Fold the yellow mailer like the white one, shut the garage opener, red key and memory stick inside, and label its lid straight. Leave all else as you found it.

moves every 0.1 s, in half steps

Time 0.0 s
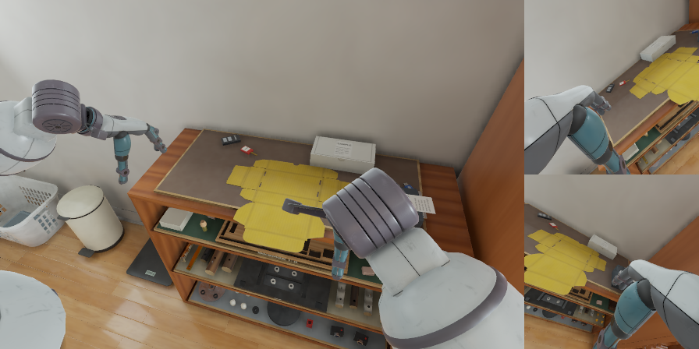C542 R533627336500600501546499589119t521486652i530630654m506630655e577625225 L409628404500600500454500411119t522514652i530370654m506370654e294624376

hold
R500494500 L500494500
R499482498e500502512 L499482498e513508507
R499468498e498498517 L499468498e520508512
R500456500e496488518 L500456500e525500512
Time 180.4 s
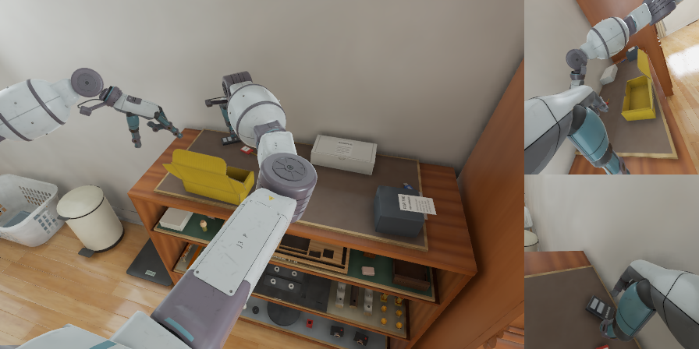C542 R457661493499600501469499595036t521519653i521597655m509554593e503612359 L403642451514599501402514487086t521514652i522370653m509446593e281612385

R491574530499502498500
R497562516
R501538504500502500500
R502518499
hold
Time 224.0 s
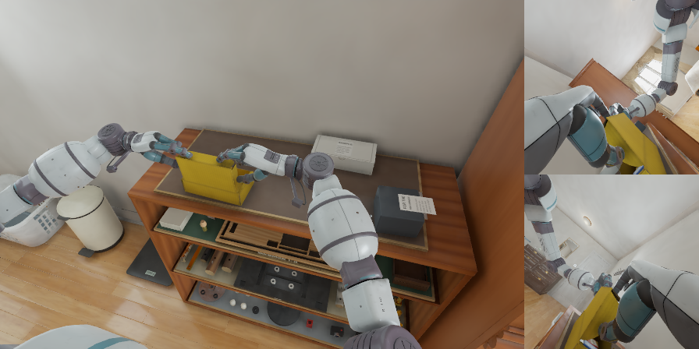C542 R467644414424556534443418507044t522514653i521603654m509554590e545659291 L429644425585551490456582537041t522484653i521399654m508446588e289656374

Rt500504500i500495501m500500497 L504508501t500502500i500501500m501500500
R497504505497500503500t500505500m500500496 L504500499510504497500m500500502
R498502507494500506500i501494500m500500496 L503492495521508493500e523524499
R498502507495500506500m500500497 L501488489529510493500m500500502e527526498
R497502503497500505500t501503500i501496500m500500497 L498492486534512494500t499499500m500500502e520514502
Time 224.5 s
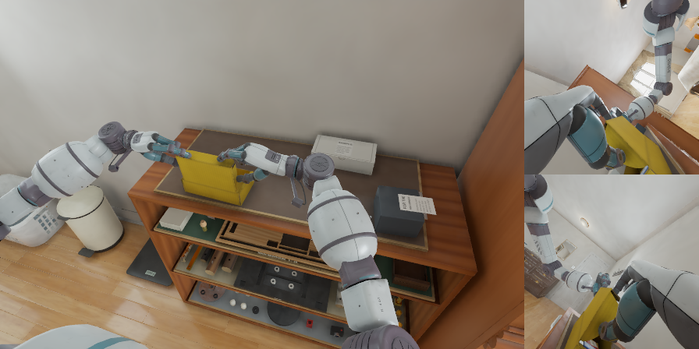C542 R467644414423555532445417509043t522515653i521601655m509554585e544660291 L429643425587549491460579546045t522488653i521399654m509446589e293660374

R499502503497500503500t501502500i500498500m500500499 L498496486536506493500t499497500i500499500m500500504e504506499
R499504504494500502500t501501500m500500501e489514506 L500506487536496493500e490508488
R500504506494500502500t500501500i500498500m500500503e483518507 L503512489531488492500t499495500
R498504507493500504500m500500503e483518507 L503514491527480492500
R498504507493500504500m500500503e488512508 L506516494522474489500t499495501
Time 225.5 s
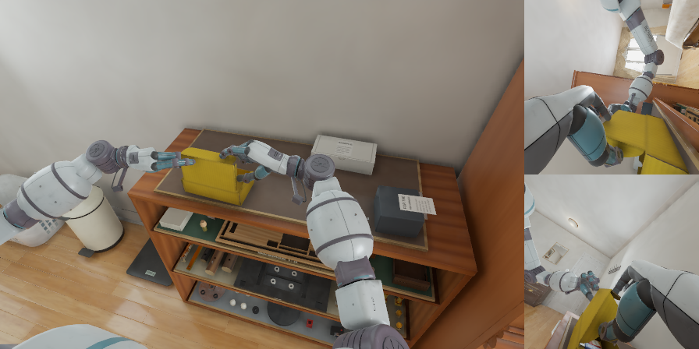C542 R468644417419552527452415522043t522514653i521602655m509554586e541663292 L431647423587537531451564560041t519484654i521399654m509446593e285668361

R507512521473520506500t501503500i500497500m500500499 L510502520466492513500t503499500e489456531
R506512519470520505500i500498500 L511504522464494513500e492450534
R506514519470518505500t500502500m500500501 L509506522464496513500t504500499e494452533
R506514519470518503500t501502500 L509506520464496513500t504500499e498454532
R506514519468518499500 L509508520465494515500t504500499e497452530
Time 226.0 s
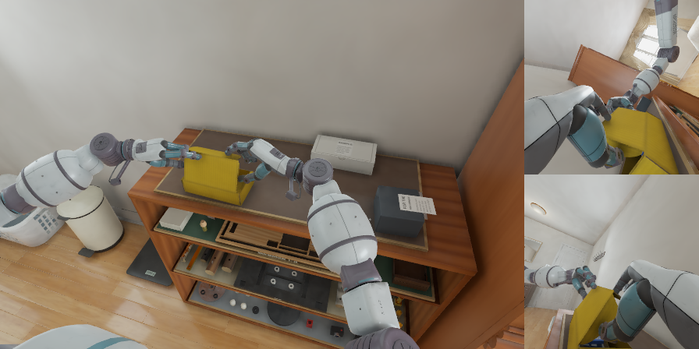C542 R470648422421555526462422550043t522515653i521603654m509554586e545659289 L433648428580556522440572536042t520485653i521399654m509446593e283656370

R503510518469518495500t502503500i501495500 L508506518469492516500t504499500e494446529
R505510515471520488500t502504500m500500499 L507506517472490517500
R504512511472520484500t502505500m500500498 L505506515474488519500
R504510511472518484500t502504500i500496500e536414508 L505506515479486519500
R504514513469516482500t501503500i500497500 L505510515483484518500t503497501i500501501
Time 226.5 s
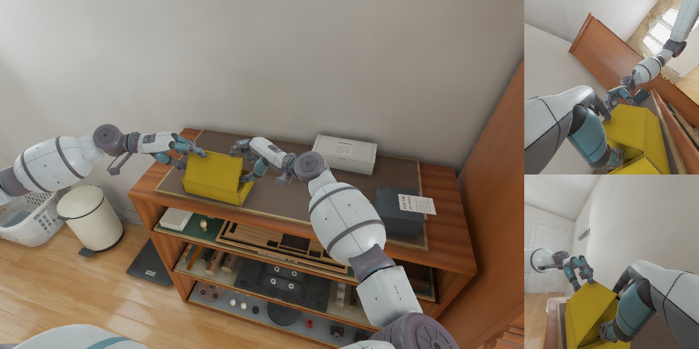C542 R471651426429567522465440572043t522515653i521602655m509554585e554643290 L434650432570570514428568515044t522487653i522398654m509446593e282642377

R504518513469512480500t501502500m500500501 L505512515486480517500
R502520514469508480500t501501500i500498500m500500502 L503514516488480516500i500502500
R504514511477506486500m500500503 L501510510493484511500t501497500i499503500
Rt499499500m500500503
R501508502i500499500 Lt499499500i499503500
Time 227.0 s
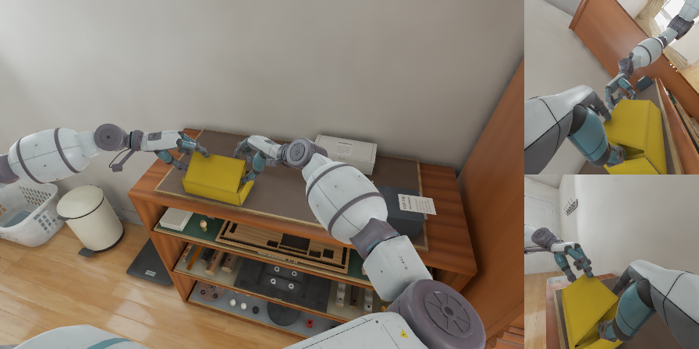C542 R473655428440579510466463586042t524516653i521602655m509554587e556629295 L435653435559580515420559498042t524484653i521398655m509446593e281629381

R501506502499500498500m500500502 L501504504t499500500
Rm500500502 Lt498500500i500504499
hold
Lt497501499
R499508503496492499500m500500501 L501508504500502500500
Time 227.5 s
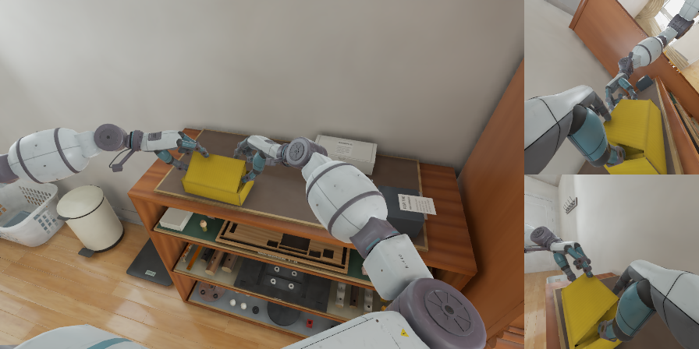C542 R473655428441580509465464587042t524516653i521602654m509554590e556628296 L435653435558580515420559498040t523483653i521399654m509446593e281629381

R495510504491480499500 L499510504500506500500t497502500
R491512505489470497500 L499510504500508500500t498502500
R487512504488468495500 L499510504502506499500
R485510505489466493500 L502510506t498504500
R484510503491466492500 L504510505504502501500t498506501i501501501
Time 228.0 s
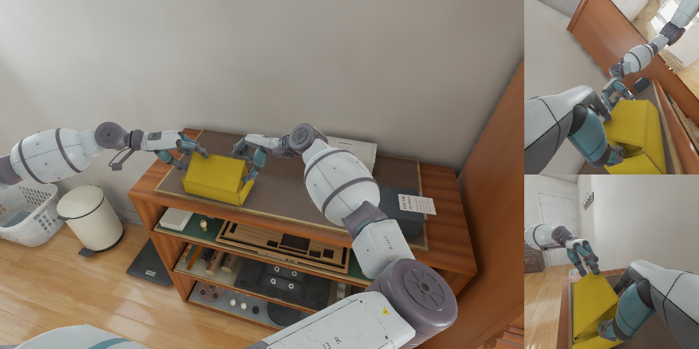C542 R472656428444582489446474580042t523516653i520603654m509554591e551630307 L434654435559580513419559501038t524482653i521400654m509446593e281632381

R486508502494474494500
Lt498507501
L503510503502500499500t497508501
Rt498500500i501498500 L503510503t497509500i500500499
Lt497510500
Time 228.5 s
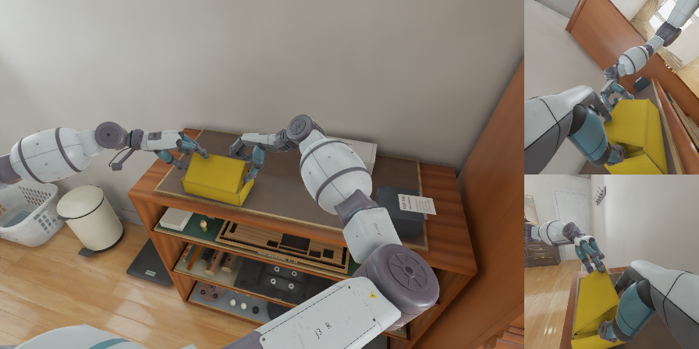C542 R471656428447583481437478575043t523515653i520602654m509554591e547629313 L434653435558580515419559502038t525482653i522400655m509446593e281631381

R496506499 Lt496510500i499499500
R496506501500496500500t499501500i501497500 L502512506502502499500t496511500
R495510506495488497500m500500499 L505510509501508504500i500499500
R495512510490480495500t500502500i501496501m500500498 L509510514499512509500t495512500i500499500
R494512514484480490500t500501500 L510512520498512515500t495513500
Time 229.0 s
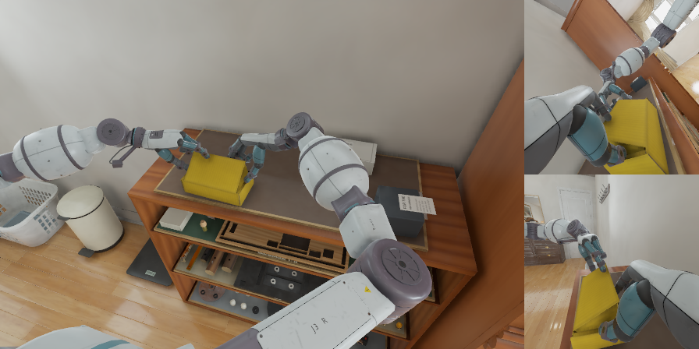C542 R471657428450583475432481571042t522516653i520602654m509554590e545629317 L435653436556582512417556505041t527484653i521399655m509446593e284631383

R496510514484484488500i501497500 L510514520500510519500
R497510511489490487500 L512514517503508522500t492513500
R501508510494496487500i501499500m500500501 L511516513503508522500t493512500
Lt492512499
R501502504t499500500 L504512505502502506500t495504499
